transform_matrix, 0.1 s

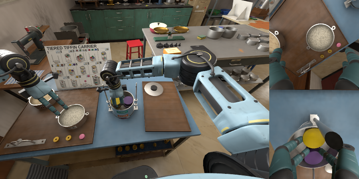R 488 -26 99, 5 -7 -100, 99 -15 6, 52, tips 18 -34 131, 19 35 131, -19 20 129, -19 -21 130. L 497 282 176, 0 0 -100, -74 -67 0, 112, tips 19 82 121, 19 -84 120, -19 -84 120, -19 84 120. Base. Head -15 48. Camera 130 -19 582, 64 -17 -75, -26 -97 0
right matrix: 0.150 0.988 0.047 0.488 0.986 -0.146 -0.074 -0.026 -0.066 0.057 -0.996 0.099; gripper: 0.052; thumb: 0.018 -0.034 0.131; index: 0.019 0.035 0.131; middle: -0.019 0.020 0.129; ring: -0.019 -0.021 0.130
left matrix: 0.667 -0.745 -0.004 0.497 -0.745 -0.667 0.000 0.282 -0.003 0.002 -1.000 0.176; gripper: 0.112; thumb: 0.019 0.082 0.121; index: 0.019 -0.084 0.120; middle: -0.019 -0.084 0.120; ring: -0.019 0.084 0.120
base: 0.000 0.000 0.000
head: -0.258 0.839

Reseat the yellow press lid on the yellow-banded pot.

right matrix: 0.150 0.988 0.047 0.489 0.987 -0.146 -0.073 -0.026 -0.066 0.057 -0.996 0.102; gripper: 0.037; thumb: 0.018 -0.026 0.130; index: 0.019 0.023 0.129; middle: -0.019 0.022 0.129; ring: -0.019 -0.023 0.130
left matrix: 0.667 -0.745 -0.004 0.497 -0.745 -0.667 0.001 0.282 -0.003 0.002 -1.000 0.175; thumb: 0.019 0.084 0.119
